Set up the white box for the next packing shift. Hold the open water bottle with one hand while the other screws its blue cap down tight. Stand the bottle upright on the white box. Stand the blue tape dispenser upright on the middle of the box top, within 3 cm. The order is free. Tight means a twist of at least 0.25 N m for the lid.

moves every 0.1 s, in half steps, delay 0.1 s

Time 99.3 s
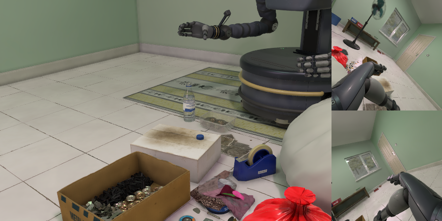C520 R530553638462514408414459530096t515488623i521606624m504606625r487607622l472604602e635560718 L615565530421516559561516578096t515512623i521394624m504394625r487393622l472396602e712553585

R500502500 L500502500
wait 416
L493506497499494494500t500495501i500505501m500506500r500506500l500504502
L485508493500488487500t500489501i500512501m500512500r500512500l500509505
L480510489501482480500t500489501i500513501m500512500r500512500l500508504
L474512487501478477500t500494500i500505500m500505500r500505500l500506503
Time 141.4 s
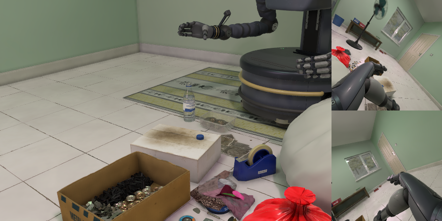C520 R530553638462514408414459530096t515488623i521606624m504606625r487607622l472604602e635560718 L613566529419521554557512581087t515504624i521404626m504402625r487402622l472402605e714552585

L471512484500476474500t500495500i500503500m500505500r500505500l501502501
L471512484500474474500t500490501i500505500m500503500r500503500l501503501
L473510486499476476500t500497500i500502500l500502501e530466450
L475508490498480480500t500488500i500505500m500503500e500500482
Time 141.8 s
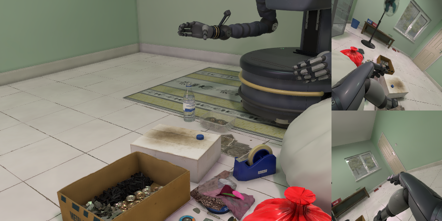C520 R530553638462514408414459530096t515488623i521606624m504606625r487607622l472604602e635560718 L607568525416537539543503590071t515495625i521410626m504408625r488408622l473406608e720545576

L473508489499480479500t500503500i500499500m500501500e460542527
L471512484500476474500t500504500e427568554
L470514480499472473500i500497500m500499500e416568550
L470516480499472473500e415558531
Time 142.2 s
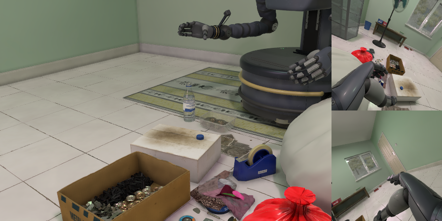C520 R530553638462514408414459530096t515488623i521606624m504606625r487607622l472604602e635560718 L601570522418551526528497596071t515496625i521410626m504410625r488408622l472407608e708556584

L470516480500474472500e419548514
L468516482501474473500e420542500
L465518482499474473500e422536488
L464518481499474473500e424530477
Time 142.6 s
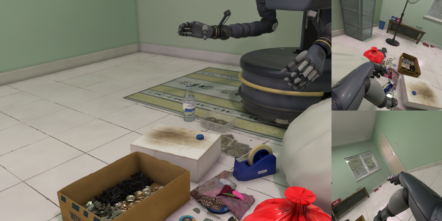C520 R530554638462514408414459530096t515488623i521606624m504606625r487607622l472604602e635560718 L594574518426566511508493599074t515497625i521409626m504409625r488408622l472407608e691566585

L462518480499474473500e424524467
L461522478499476473500e425520459
L456524477499476473500e425514449
L455526476500476474500e428506436
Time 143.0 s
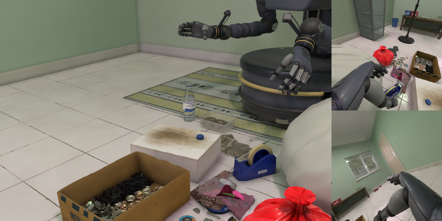C520 R530554638462514408414459530096t515488623i521606624m504606625r487607622l472604602e635560718 L586578513439579498488494599074t515497625i521409626m504409625r488408622l472407608e675570577

L452532474500476474500e430500428
L449540471499476476500e427494425
L447544470499480479500e428490439
L447548470500486484500e435486453
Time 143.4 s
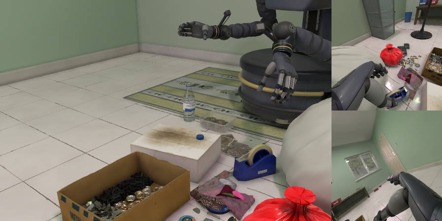C520 R530554638462514408414459530096t515488623i521606624m504606625r487607622l472604602e635560718 L576586507456589488470498595074t515497625i521409626m504409625r488408622l472407608e660569563

L458544476499492492500e452488471
L471534484
L484520492
hold
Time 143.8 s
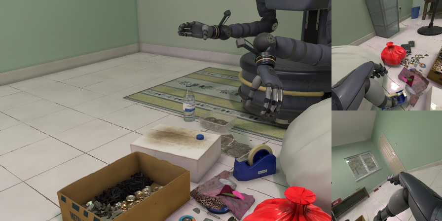C520 R530553638462514408414459530096t515488623i521606624m504606625r487607622l472604602e635559718 L568594502462591485464500593074t515497625i521409626m504409625r488408622l472407608e652567559

L500504500
hold
hold
hold
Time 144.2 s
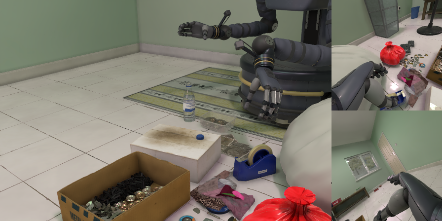C520 R530553638462514408414459530096t515488623i521606624m504606625r487607622l472604602e635559718 L568595502462591485465500594074t515497625i521409626m504409625r488408622l472407608e652568559

hold
hold
L500504500
hold
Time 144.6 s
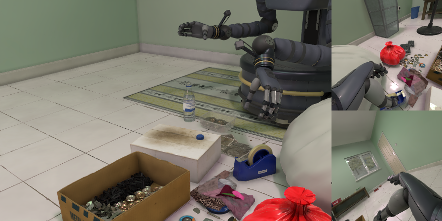C520 R530553638462514408414459530096t515488623i521606624m504606625r487607622l472604602e634559718 L568595502462591485465500594074t515497625i521409626m504409625r488408622l472407608e652568559

hold
hold
hold
hold
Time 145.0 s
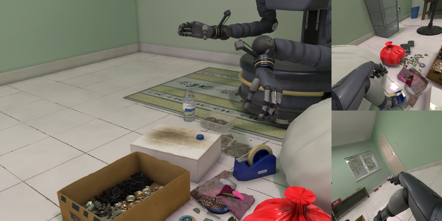C520 R530553638462514408414459530096t515488623i521606624m504606625r487607622l472604602e634559718 L568595502462591485465500594074t515497625i521409626m504409625r488408622l472407608e653568559

hold
R500504500
R500512500e500512500 L500512500e497510497
R500528500e500528500 L500528500e497526497
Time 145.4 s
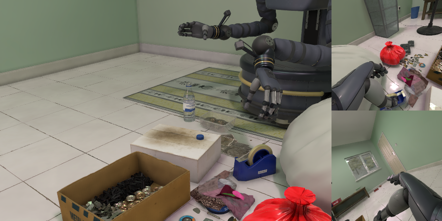C520 R530554638462514408414459530096t515488623i521606624m504606625r487607622l472604602e635560718 L568595502462591485465500594074t515497625i521409626m504409625r488408622l472407608e653568559

R500544500e500540500 L500544500e497538497
R500552500e500542500 L500550500e497542500
R500550500e500542500 L500550500e497542500
R500542500e500542500 L500542500e497540497
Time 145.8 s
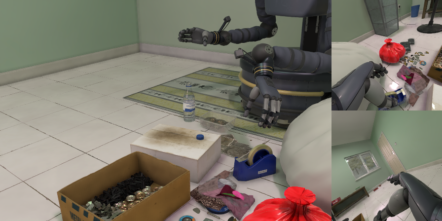C520 R530563638462514408414459530096t515488623i521606624m504606625r487607622l472604602e635569718 L568604502462591485465500594074t515497625i521409626m504409625r488408622l472407608e653577559

R500526500e500536500 L500528500e495534496
hold
hold
hold
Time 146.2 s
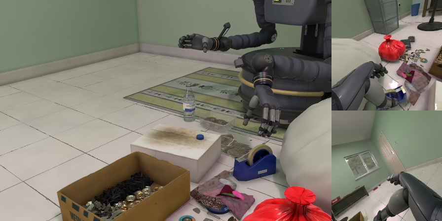C520 R530567638462514408414459530096t515488623i521606624m504606625r487607622l472604602e635574718 L568609502462591485465500594074t515497625i521409626m504409625r488408622l472407608e652582559

hold
hold
L500502500
hold
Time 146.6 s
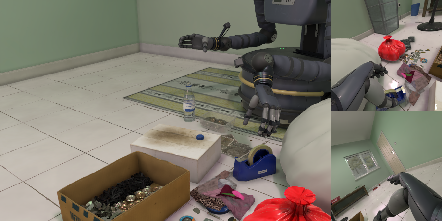C520 R530567638462514408414459530096t515488623i521606624m504606625r487607622l472604602e635573718 L568609502462591485465500594074t515497625i521409626m504409625r488408622l472407608e652582559

hold
hold
hold
hold
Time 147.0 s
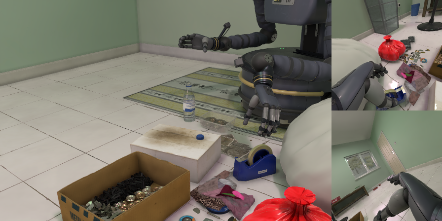C520 R530567638462514408414459530096t515488623i521606624m504606625r487607622l472604602e635573718 L568609502462591485465500594074t515497625i521409626m504409625r488408622l472407608e652582559

hold
hold
hold
hold
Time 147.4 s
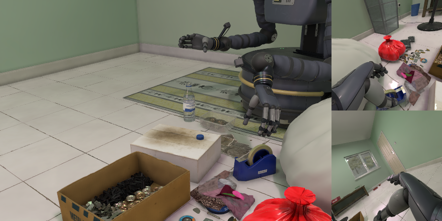C520 R530567638462514408414459530096t515488623i521606624m504606625r487607622l472604602e635573718 L568609502462591485465500594074t515497625i521409626m504409625r488408622l472407608e652582559

hold
hold
hold
hold
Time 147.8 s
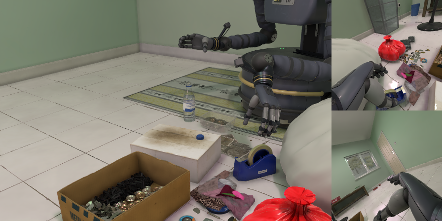C520 R530567638462514408414459530096t515488623i521606624m504606625r487607622l472604602e635573718 L568609502462591485465500594074t515497625i521409626m504409625r488408622l472407608e652582559

hold
hold
hold
hold
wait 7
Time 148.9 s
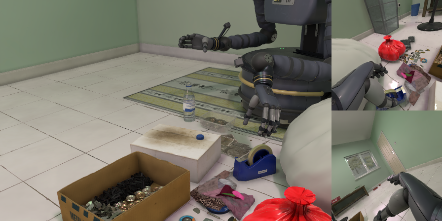C520 R530567638462514408414459530096t515488623i521606624m504606625r487607622l472604602e635573718 L568609502462591485465500594074t515497625i521409626m504409625r488408622l472407608e652582559

hold
hold
hold
hold
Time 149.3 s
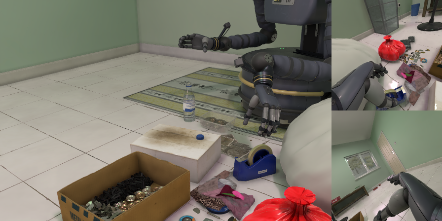C520 R530567638462514408414459530096t515488623i521606624m504606625r487607622l472604602e635573718 L568609502462591485465500594074t515497625i521409626m504409625r488408622l472407608e652582559

hold
hold
hold
hold
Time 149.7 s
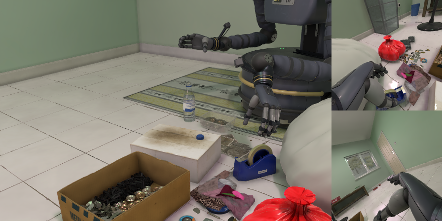C520 R530567638462514408414459530096t515488623i521606624m504606625r487607622l472604602e635573718 L568609502462591485465500594074t515497625i521409626m504409625r488408622l472407608e652582559

hold
hold
hold
hold
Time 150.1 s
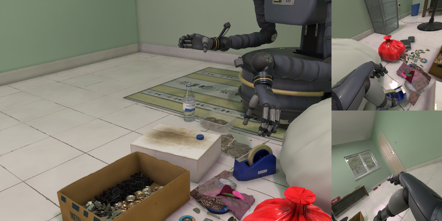C520 R530567638462514408414459530096t515488623i521606624m504606625r487607622l472604602e635573718 L568609502462591485465500594074t515497625i521409626m504409625r488408622l472407608e652582559

hold
hold
hold
hold
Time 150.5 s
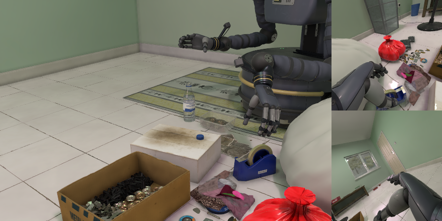C520 R530567638462514408414459530096t515488623i521606624m504606625r487607622l472604602e635573718 L568609502462591485465500594074t515497625i521409626m504409625r488408622l472407608e652582559

hold
hold
hold
hold
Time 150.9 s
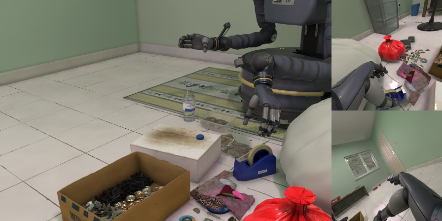C520 R530567638462514408414459530096t515488623i521606624m504606625r487607622l472604602e635573718 L568609502462591485465500594074t515497625i521409626m504409625r488408622l472407608e652582559

hold
hold
hold
hold
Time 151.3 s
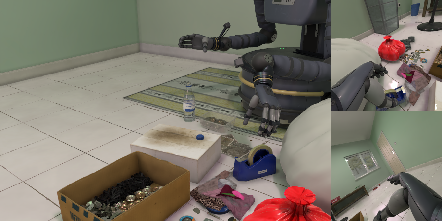C520 R530567638462514408414459530096t515488623i521606624m504606625r487607622l472604602e635573718 L568609502462591485465500594074t515497625i521409626m504409625r488408622l472407608e652582559

hold
hold
hold
hold
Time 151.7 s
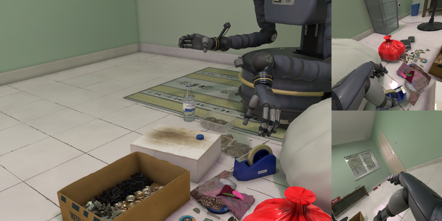C520 R530567638462514408414459530096t515488623i521606624m504606625r487607622l472604602e635573718 L568609502462591485465500594074t515497625i521409626m504409625r488408622l472407608e652582559

hold
hold
hold
hold
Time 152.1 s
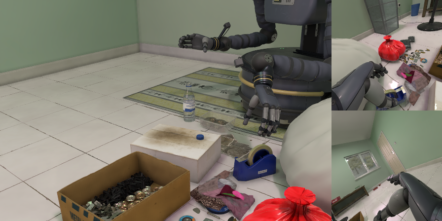C520 R530567638462514408414459530096t515488623i521606624m504606625r487607622l472604602e635573718 L568609502462591485465500594074t515497625i521409626m504409625r488408622l472407608e652582559

hold
hold
hold
hold
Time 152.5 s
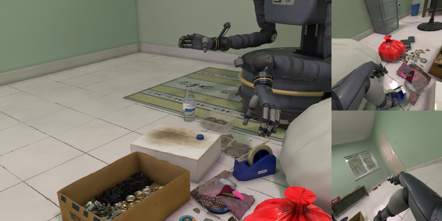C520 R530567638462514408414459530096t515488623i521606624m504606625r487607622l472604602e635573718 L568609502462591485465500594074t515497625i521409626m504409625r488408622l472407608e652582559

hold
hold
hold
hold
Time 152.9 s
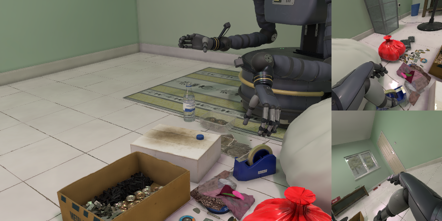C520 R530567638462514408414459530096t515488623i521606624m504606625r487607622l472604602e635573718 L568609502462591485465500594074t515497625i521409626m504409625r488408622l472407608e652582559

hold
hold
hold
hold
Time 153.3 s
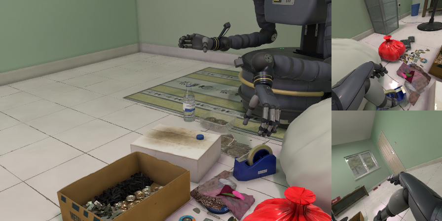C520 R530567638462514408414459530096t515488623i521606624m504606625r487607622l472604602e635573718 L568609502462591485465500594074t515497625i521409626m504409625r488408622l472407608e652582559

hold
hold
hold
hold
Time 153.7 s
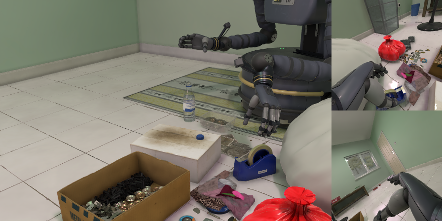C520 R530567638462514408414459530096t515488623i521606624m504606625r487607622l472604602e635573718 L568609502462591485465500594074t515497625i521409626m504409625r488408622l472407608e652582559

hold
hold
hold
hold
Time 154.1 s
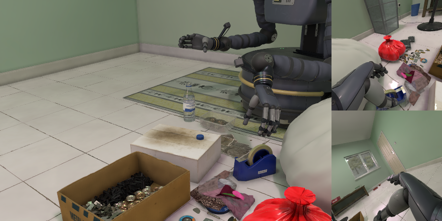C520 R530567638462514408414459530096t515488623i521606624m504606625r487607622l472604602e635573718 L568609502462591485465500594074t515497625i521409626m504409625r488408622l472407608e652582559

hold
hold
hold
hold
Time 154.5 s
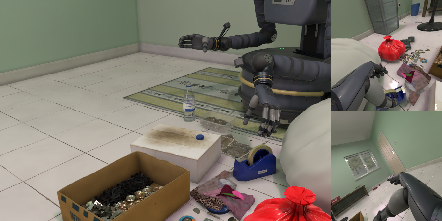C520 R530567638462514408414459530096t515488623i521606624m504606625r487607622l472604602e635573718 L568609502462591485465500594074t515497625i521409626m504409625r488408622l472407608e652582559

hold
hold
hold
hold
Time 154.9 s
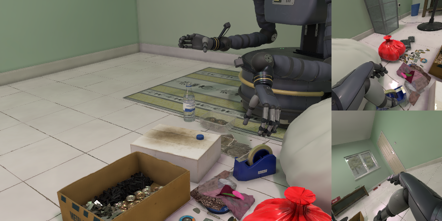C520 R530567638462514408414459530096t515488623i521606624m504606625r487607622l472604602e635573718 L568609502462591485465500594074t515497625i521409626m504409625r488408622l472407608e652582559

hold
hold
hold
hold
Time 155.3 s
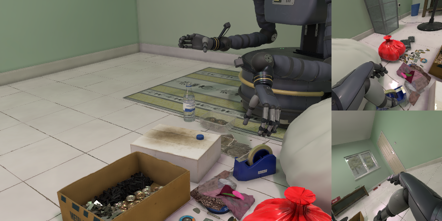C520 R530567638462514408414459530096t515488623i521606624m504606625r487607622l472604602e635573718 L568609502462591485465500594074t515497625i521409626m504409625r488408622l472407608e652582559

hold
hold
hold
hold
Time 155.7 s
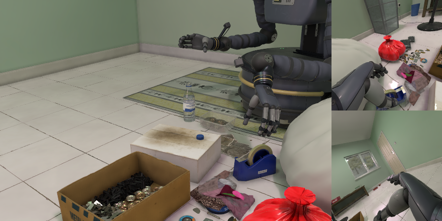C520 R530567638462514408414459530096t515488623i521606624m504606625r487607622l472604602e635573718 L568609502462591485465500594074t515497625i521409626m504409625r488408622l472407608e652582559

hold
hold
hold
hold
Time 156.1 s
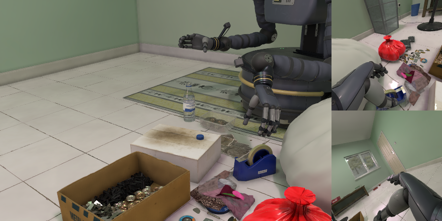C520 R530567638462514408414459530096t515488623i521606624m504606625r487607622l472604602e635573718 L568609502462591485465500594074t515497625i521409626m504409625r488408622l472407608e652582559

hold
hold
hold
hold
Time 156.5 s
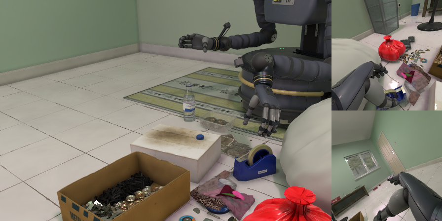C520 R530567638462514408414459530096t515488623i521606624m504606625r487607622l472604602e635573718 L568609502462591485465500594074t515497625i521409626m504409625r488408622l472407608e652582559

hold
hold
hold
hold
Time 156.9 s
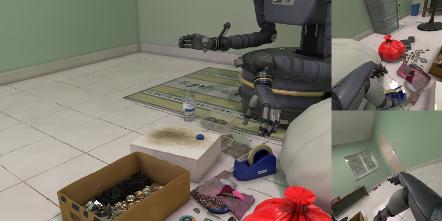C520 R530567638462514408414459530096t515488623i521606624m504606625r487607622l472604602e635573718 L568609502462591485465500594074t515497625i521409626m504409625r488408622l472407608e652582559

L500516500t500499500m500501500r500501500
L500532500t500493500i500503500m500502500
L502558501501500498500t500498500i500501500m500501500e508498494
L503578503t500501500m500499500e509500495
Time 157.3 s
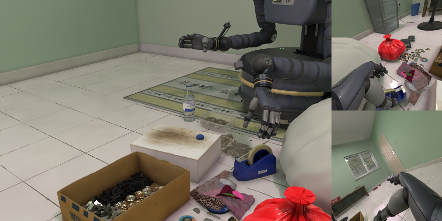C520 R530567638462514408414459530096t515488623i521606624m504606625r487607622l472604602e635573718 L568613502462591485465500594069t515494625i521410626m504410625r488409622l472407608e653582559

L506590502i500499500m500499500e507502503
L506590502t500498500i500503500m500504500r500504500l501504501e502502507
L506580502i500504500r500505500e503498497
L506568502l500504501e498500496
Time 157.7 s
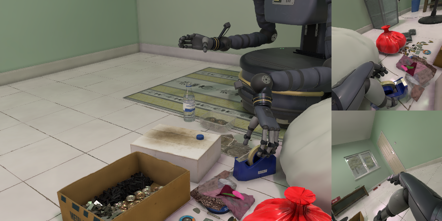C520 R530567638462514408414459530096t515488623i521606624m504606625r487607622l472604602e635573718 L569632502462592486465500594068t515495625i521411626m504412625r488411622l473409609e654582559

L503550500i500501500m500501500e496500499
L502534501t500486500i500507500m500504500
L500516500t500498500i500502500m500501500
L500506500t501487499i500508500m500504500
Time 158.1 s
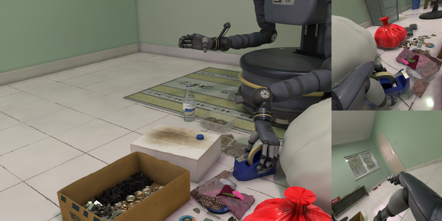C520 R530567638462514408414459530096t515488623i521606624m504606625r487607622l472604602e635573718 L569641503462592486465500594056t515487625i521417626m504415625r488414622l472412609e653582559

Lt500506499i500497500m500498500
L500502500t500499500i500503500m500504500r500504500l500504500
Lt499502500i500505500m500505500r500505500l500505500
Lt500501500i500504500m500505500r500505500l500505500
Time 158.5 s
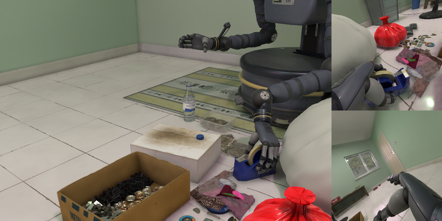C520 R530567638462514408414459530096t515488623i521606624m504606625r487607622l472604602e635573718 L569641502462592486465500594054t515487625i521419626m504417625r488416622l472414609e653582559

Lt500501500i500505500m500505500r500505500l500504500
Li500500499m500505500r500505500l500505500
Lt500493499i500504499m500502499r500508500l500507500
Lt501476496i500513498m500506498r500506500
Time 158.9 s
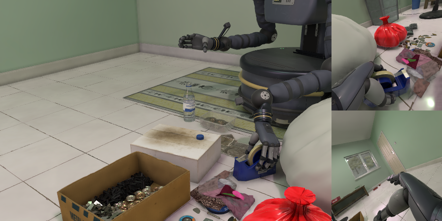C520 R530567638462514408414459530096t515488623i521606624m504606625r487607622l472604602e635573718 L569641502462592486465500594051t515488625i521422625m504422626r488421622l472421609e653582559

Lt503462489i499521496m500510497r500505499
Lt504458486i499523494m500512497r500507499
Lt504457486i499525494m500514497l501503500
Lt504458485
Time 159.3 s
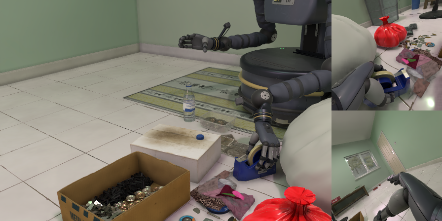C520 R530567638462514408414459530096t515488623i521606624m504606625r487607622l472604602e635573718 L569641502462592486465500594045t515483624i520424625m504423625r487423622l472423609e653582559

hold
Lt503457485r501507499
hold
hold
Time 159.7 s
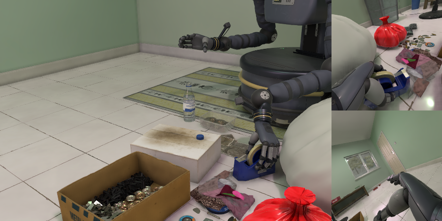C520 R530567638462514408414459530096t515488623i521606624m504606625r487607622l472604602e635573718 L569641503462592486465500594045t516484625i520425625m504424625r487424622l472425609e653582560

hold
L498490499
L497474500
L489448501500506500500
